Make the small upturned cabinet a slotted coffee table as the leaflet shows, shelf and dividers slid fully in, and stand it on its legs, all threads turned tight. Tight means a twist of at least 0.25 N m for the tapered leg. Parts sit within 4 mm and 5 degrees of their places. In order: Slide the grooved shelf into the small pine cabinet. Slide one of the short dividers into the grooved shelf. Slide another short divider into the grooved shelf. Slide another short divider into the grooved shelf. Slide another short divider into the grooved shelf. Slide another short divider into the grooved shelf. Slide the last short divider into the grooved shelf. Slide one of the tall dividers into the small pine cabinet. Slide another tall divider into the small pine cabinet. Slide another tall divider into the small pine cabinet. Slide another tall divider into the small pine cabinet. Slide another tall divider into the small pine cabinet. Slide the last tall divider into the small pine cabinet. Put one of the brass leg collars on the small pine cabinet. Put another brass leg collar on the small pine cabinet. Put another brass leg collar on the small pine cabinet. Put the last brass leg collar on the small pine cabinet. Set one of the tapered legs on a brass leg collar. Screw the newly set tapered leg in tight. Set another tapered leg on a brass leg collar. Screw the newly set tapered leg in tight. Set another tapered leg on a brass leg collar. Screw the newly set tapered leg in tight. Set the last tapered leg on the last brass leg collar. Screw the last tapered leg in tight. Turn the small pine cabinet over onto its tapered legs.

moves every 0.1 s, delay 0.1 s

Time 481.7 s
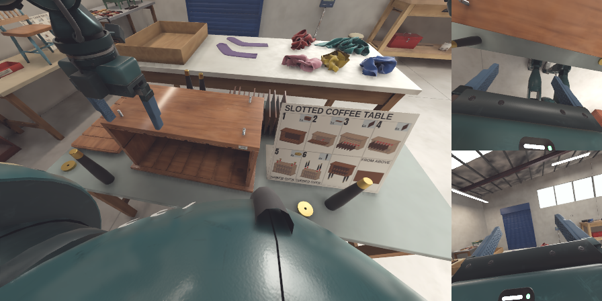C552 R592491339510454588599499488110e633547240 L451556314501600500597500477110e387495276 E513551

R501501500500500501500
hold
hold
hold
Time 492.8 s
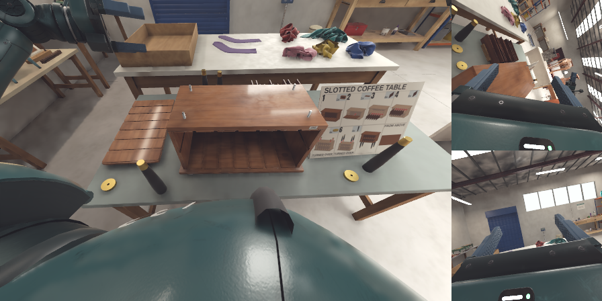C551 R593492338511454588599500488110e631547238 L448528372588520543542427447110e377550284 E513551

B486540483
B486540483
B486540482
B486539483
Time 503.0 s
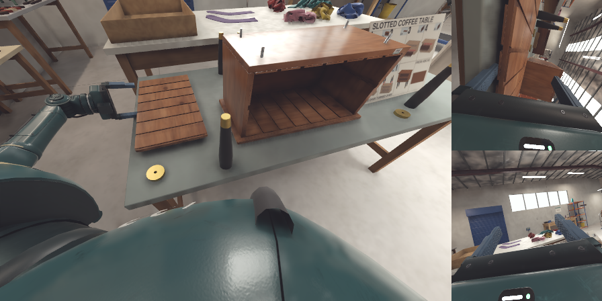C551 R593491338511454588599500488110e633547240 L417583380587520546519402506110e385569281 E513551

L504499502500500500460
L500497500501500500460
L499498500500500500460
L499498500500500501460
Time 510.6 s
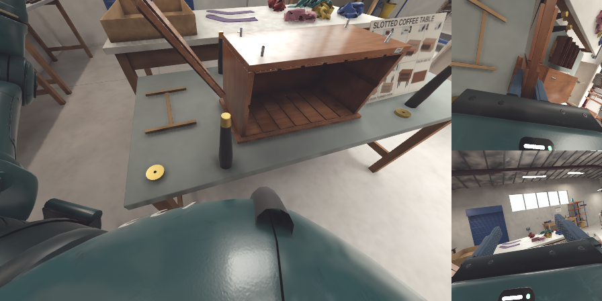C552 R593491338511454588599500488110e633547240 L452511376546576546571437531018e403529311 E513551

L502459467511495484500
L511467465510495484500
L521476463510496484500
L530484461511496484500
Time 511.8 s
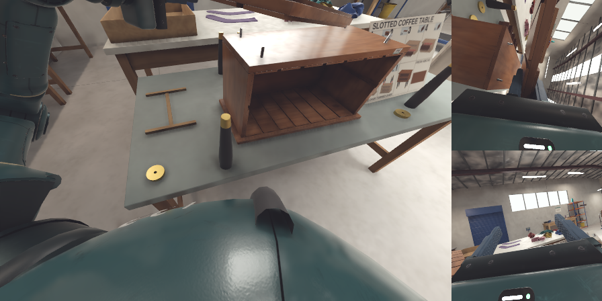C552 R593491338511454588599500488110e633547240 L491509351558511581510401506018e402551309 E513551

L529516505507499490500e523528507
L519510503505499493500e515519503
L510504502504499496500
hold
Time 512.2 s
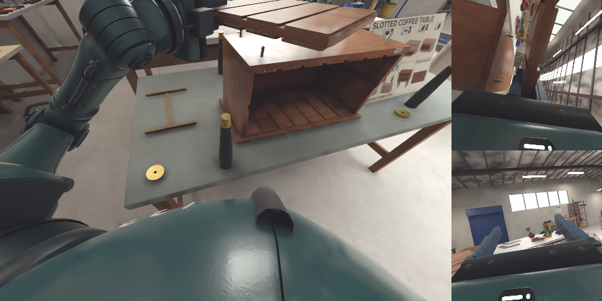C552 R593491338511454588599500488110e633547240 L500516352556501583500400501018e409559312 E513551

hold
hold
hold
L501497500503500497500
hold
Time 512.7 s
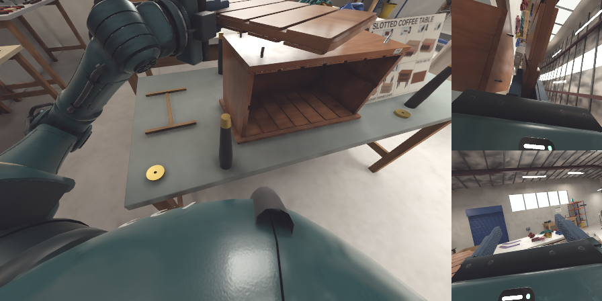C552 R593492338511454588599500488110e633547240 L501515352556501583501400501018e409559312 E513551

hold
L499497499503500498500
hold
B499498502
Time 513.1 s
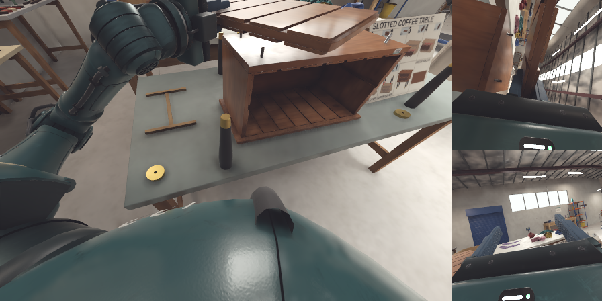C552 R593492338511454588599500488110e633547239 L501515352557500582500400500018e409560311 E513551

B499495503
B499493505
B498492506
L500497500 B498491507
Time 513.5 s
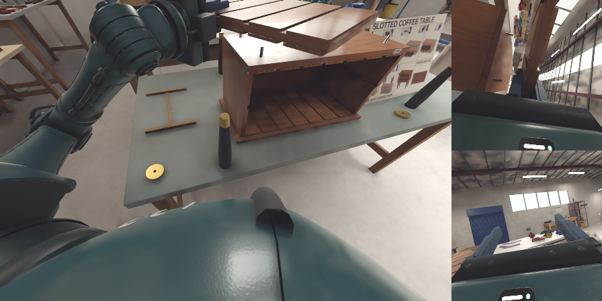C552 R593492338511454588599500488110e634547240 L501516352556500583500400500018e409560311 E513551

B497489507
B497487509
B497485510
L500496499503500497500 B497484512
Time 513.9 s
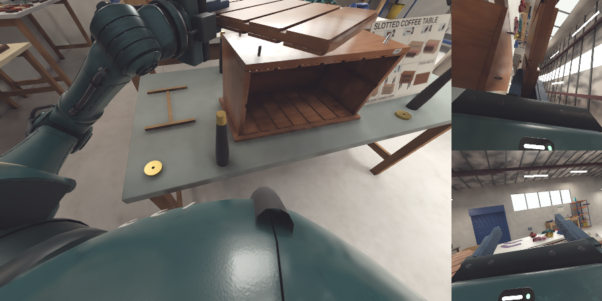C552 R593491338511454588599500488110e634547240 L501515353556500583500400500018e410560311 E513551

B496482513
L500497499502500498500 B496481514
B495479515
B495477516
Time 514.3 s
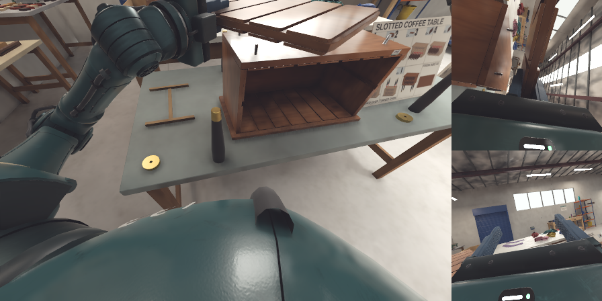C552 R593492338511454588599500488110e634547240 L501515352556499583499400500018e410560310 E513551

B495476517
B495475518
B494473519
B494472519
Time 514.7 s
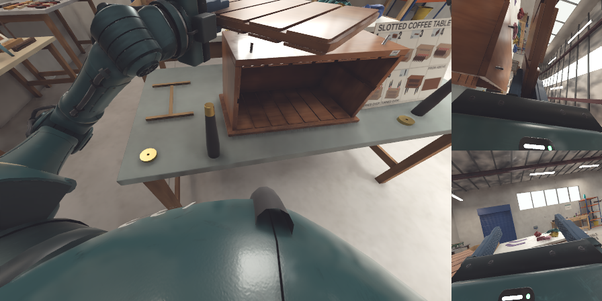C552 R593492338511454588599500488110e635547240 L501516353556499583499400500018e410560310 E513551

B494470520
B494469522
B493468523
B493468523
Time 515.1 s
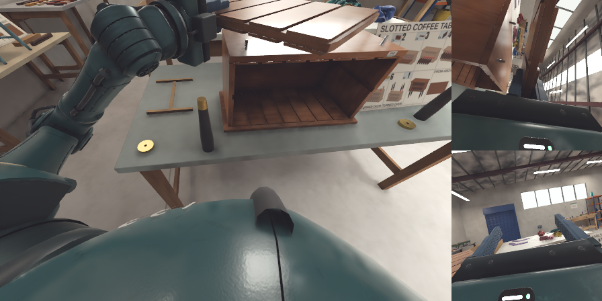C552 R593492338511454588599500488110e635547240 L501515353556499583499400500018e410560310 E513551

B493466524
B493465525
B493464525
B492463526
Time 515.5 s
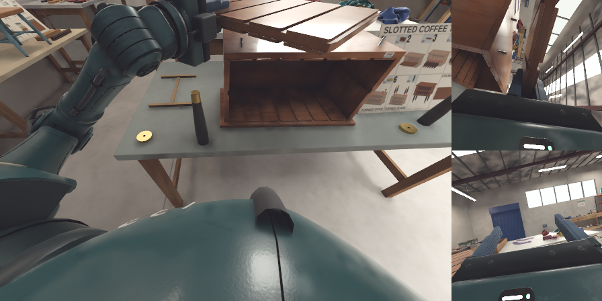C552 R593492338511454588599500488110e635547240 L501515353556499583499400500018e410560310 E513551

B492462527
B492462527
B492461527
B492461527
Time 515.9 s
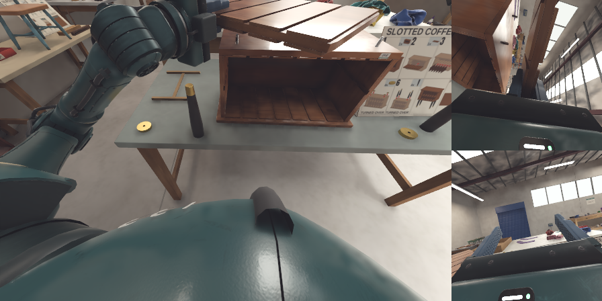C552 R593492338511454588599500488110e635547240 L501516353556499583499400500018e410560309 E513551

B492460528
B492460529
B492459529
B492459529
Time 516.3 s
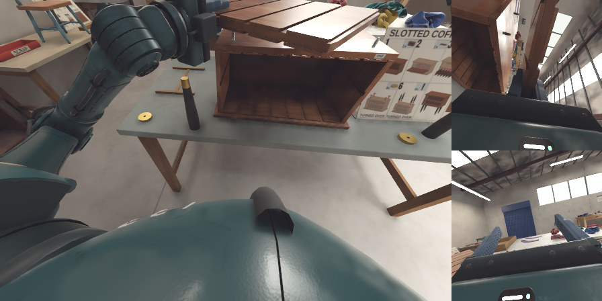C552 R593492338511454588599500488110e635547240 L501515353556499583499400500018e410560309 E513551

B492459529
B492459529
B492459529
B491459529
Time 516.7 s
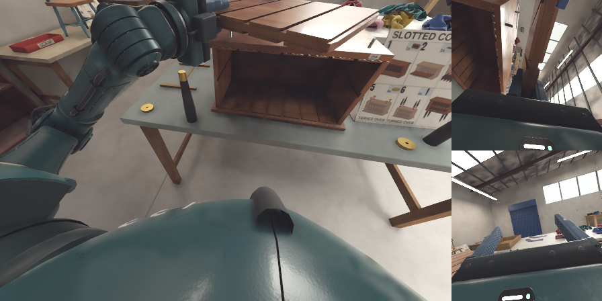C552 R593491338511454588599500488110e635547240 L501516353556499583499400500018e410560309 E513551

B491460529
B492459529
B492459528
B492459528
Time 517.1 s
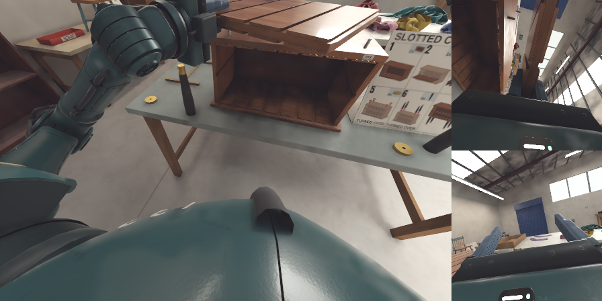C552 R593491338511454588599500488110e635547240 L501515353556499583499400500018e411560309 E513551

B492460528
B492461528
B492462528
B492462527
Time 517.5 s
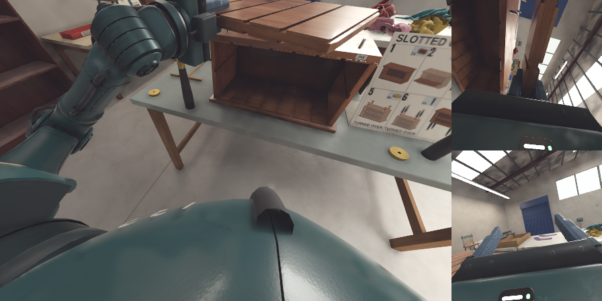C552 R593492338511454588599500488110e635547240 L501516353556499583499400500018e410560309 E513551

B492463526
B493463526
B493464525
B493466524
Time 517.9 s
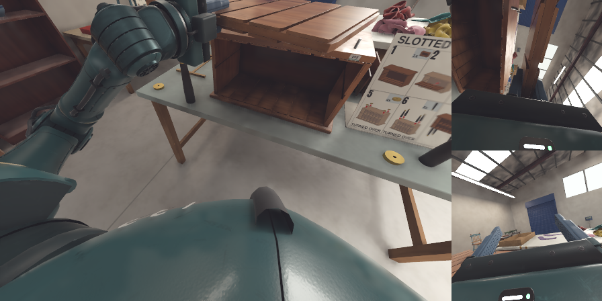C552 R593491338511454588599500488110e635547240 L501515353556499583499400500018e410560310 E513551

B493467524
B493467523
B493468522
B494470521
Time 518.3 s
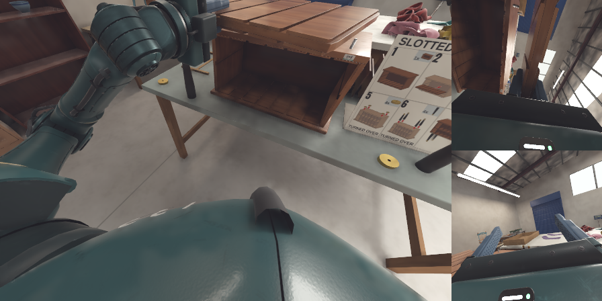C552 R593492338511454588599500488110e635547240 L501515353556499583499400500018e410560310 E513551

B494471521
B494472520
B494473519
B495475518
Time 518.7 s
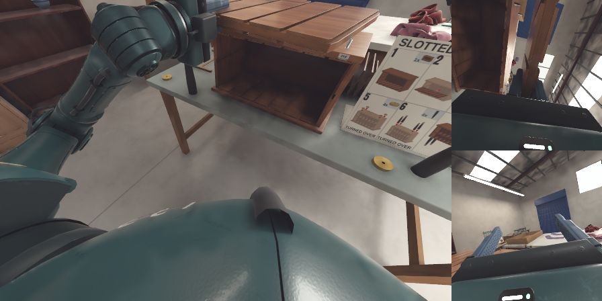C552 R593492338511454588599500488110e635547240 L501515353556499583499400500018e410560310 E513551

B495477517
B495478516
B495479514
B496481513
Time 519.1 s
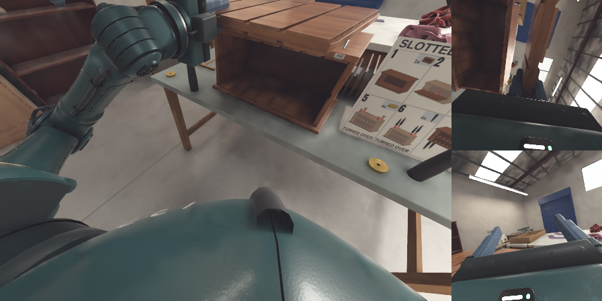C552 R593492338511454588599500488110e634547240 L501515353556499583499400500018e410560310 E513551

B497482512
B497484512
B497486510
B497488509
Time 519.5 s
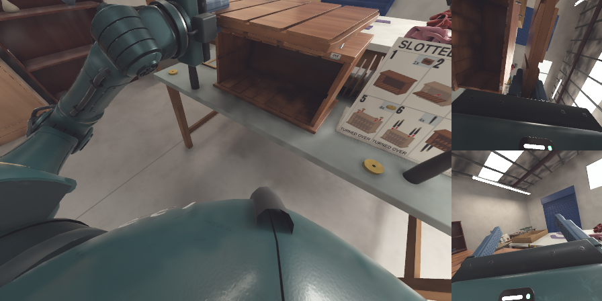C552 R593492338511454588599500488110e634547240 L501515353556499583499400500018e410560311 E513551

B497489508
B498491507
B498492505
B499494504
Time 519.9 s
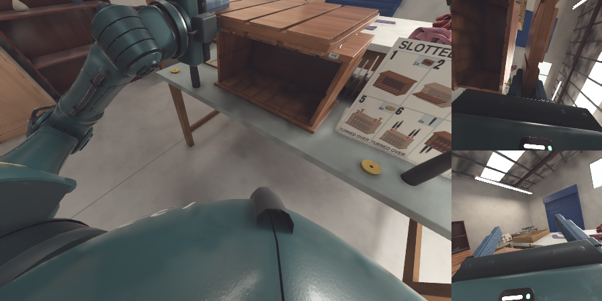C552 R593492338511454588599500488110e634547240 L501515353556499583499400500018e410560311 E513551

B499496503
hold
hold
hold
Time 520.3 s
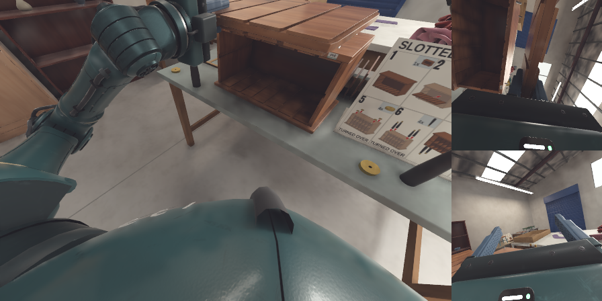C552 R593492338511454588599500488110e633547239 L501515353556499583499400500018e409560311 E513551

L500498500 E499499
E493484
L500498499 E481456
E469427
E462410
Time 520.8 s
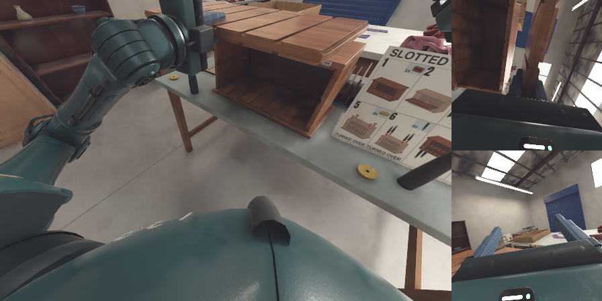C546 R588494341507454588600500492110e633549244 L495518351553499585499400500018e406563305 E510546

E464415
E475440
hold
hold
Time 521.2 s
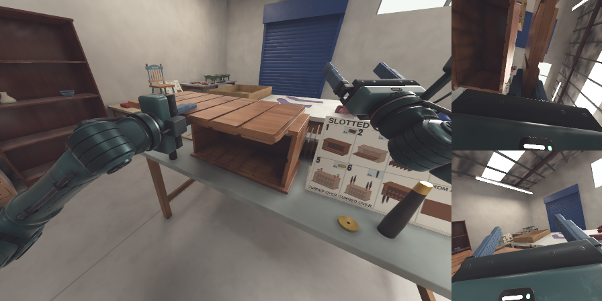C527 R571501349494454589600500507110e629557259 L478526346540499592499400500018e396570288 E502527

hold
hold
hold
hold
L499507500
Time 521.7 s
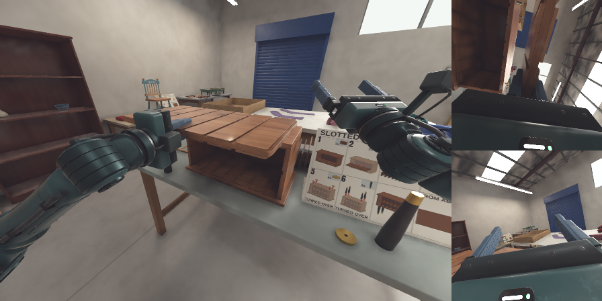C525 R570502350493454588600500508110e629557261 L477526345539499592499400500018e395571287 E502525

L499518501
L498531503
L498538503e493520478
L497544503501500500500e492520475
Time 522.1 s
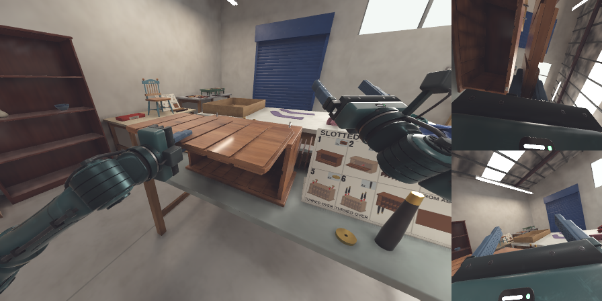C525 R570502350493454588600500508110e629557261 L476539347539498592499400499018e392579280 E502525

L497544502
L497546503
L497545503
L498541503501499499500e500518479
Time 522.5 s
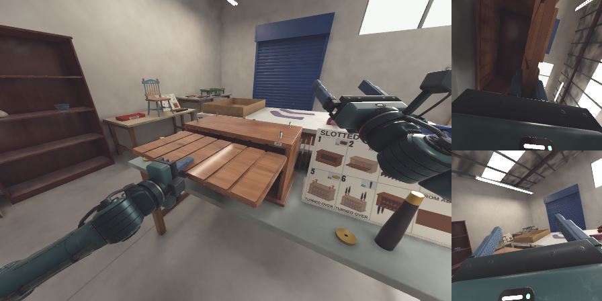C525 R570502350493454588600500508110e629557261 L475560348539499592500400499018e391589268 E502525

L499536502e504519480
L499527502e509522480
L499517501e508518484
L499506500e505510492
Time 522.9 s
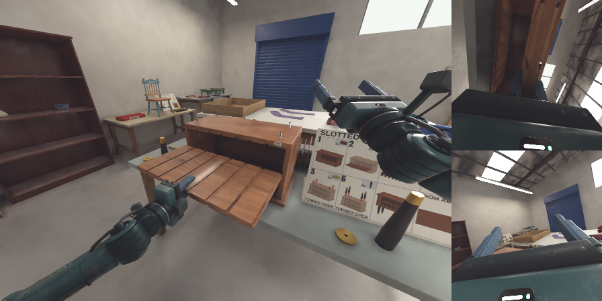C525 R570502350493454588600500508110e629557261 L474574350538500592500400500018e392596261 E502525

Le503506496
L500497500e503504497
Le503503498
Le503503498
Le503504498
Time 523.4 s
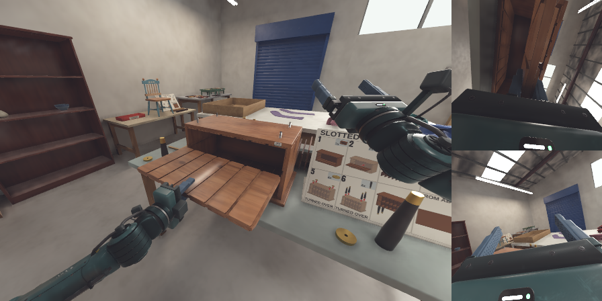C525 R570502350493454588600500508110e629557261 L474574350538501592500400501018e392596260 E502525

Le503504498
Le503504498
L501496500e504504498
L504496505e507505503
L506496510e510505507
L506496511e512506507
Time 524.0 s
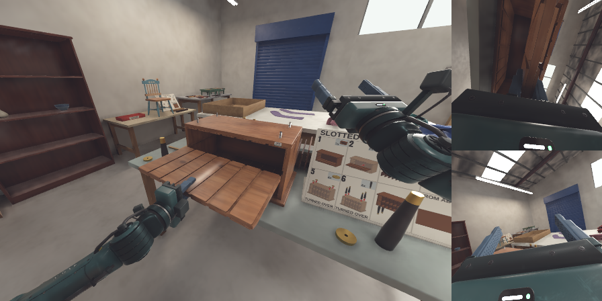C525 R570502350493454588600500508110e629557261 L475574352538501592500400501018e394597262 E502525

L505496509e510505506
L504496505e508505503
L501496502502500498500e505504500
Le503503499
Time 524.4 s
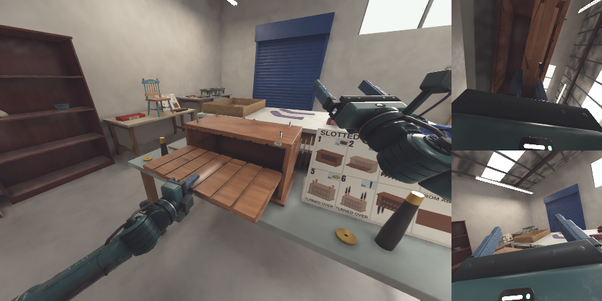C525 R570502349493454588600500508110e629557261 L477574355538501592500400501018e396597265 E502525

hold
hold
hold
L501497500503500498500
hold
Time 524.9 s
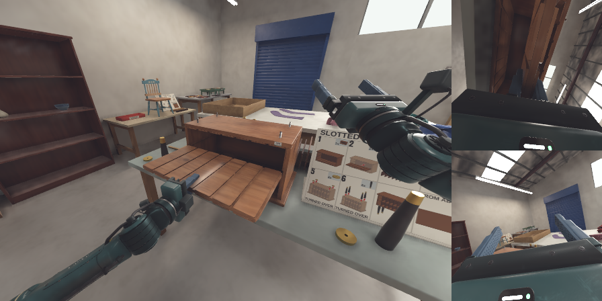C525 R570502350493454588600500508110e629557261 L477574355538501592499400501018e396597265 E502525

L501496501
L502496503
L503496504503499498500
L504496504
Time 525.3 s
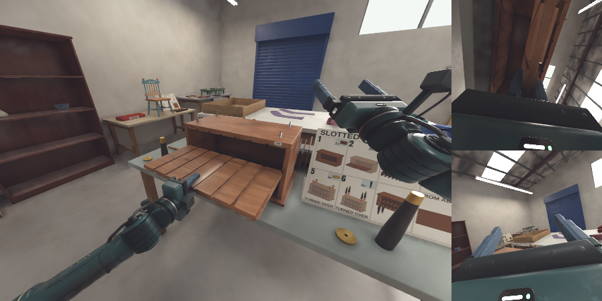C525 R570502350493454588600500508110e629557261 L478574356538500593499400501018e398598266 E502525

L503496504
L503497504503501499500
L503497504
L503497504
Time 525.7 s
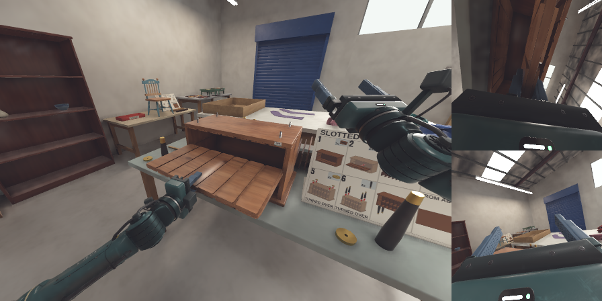C525 R570502350493454588600500508110e629557261 L479574358539500592499400500018e399598267 E502525

L500498499
hold
L499497499
hold
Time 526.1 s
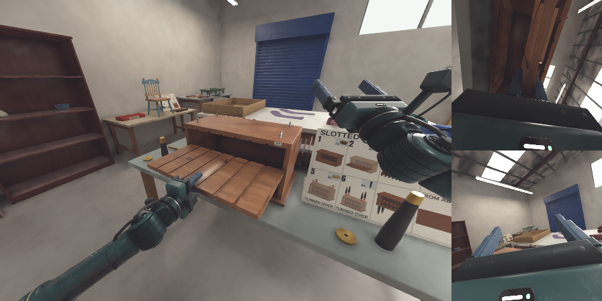C525 R570502350493454588600500508110e629557261 L479574357538500592499400500018e399598267 E502525

hold
hold
L499496498
L498496497502499498500
L498496496
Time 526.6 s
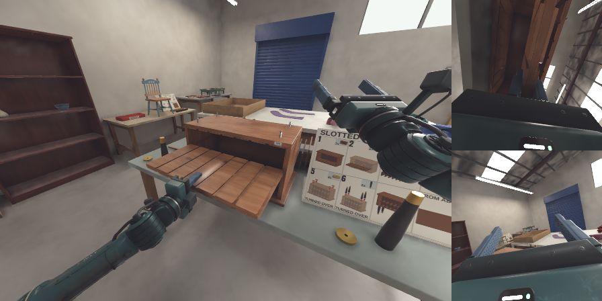C525 R570502350493454588600500508110e629557261 L478574357537500593499400501018e399599266 E502525

L499496497
L499496498
L499496498
hold
